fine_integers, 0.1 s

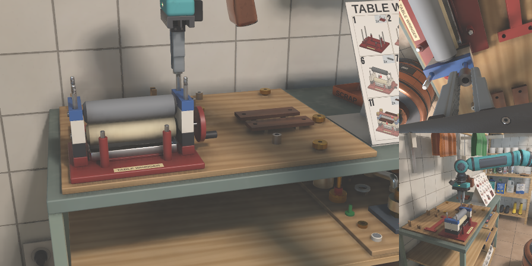R 782 306 936, 0 0 -100, 98 -18 0, 17. Camera -106 592 1149, 88 -32 -35, -35 -94 -1
78173,30591,93640,-24121,-20095,29,1694

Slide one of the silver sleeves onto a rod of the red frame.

78150,30602,91987,-24119,-20094,36,1203
